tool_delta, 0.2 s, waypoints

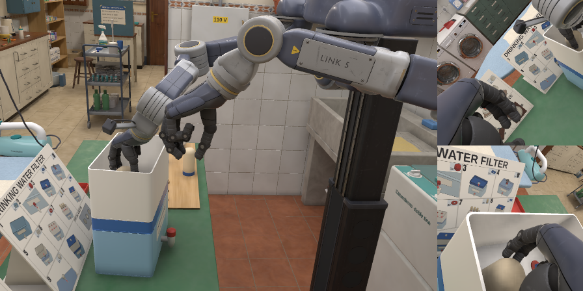R -216 454 914, -1 100 0, -69 0 72, 51, tips 10 14 124, 25 79 126, 7 81 126, -10 43 56, -22 41 51. L -36 270 646, 0 100 1, 97 0 -25, 20, tips 15 -30 124, 24 -65 126, 6 -65 126, -10 -40 66, -21 -39 59. Base. Camera 740, 2 37 93, 100 -6 0

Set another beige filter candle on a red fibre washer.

R500499477500500499503t504498501i499501500m500500500r500498504l500499503 L500500500500500500501t500500500i500500500m500500500l500500500 B500500500
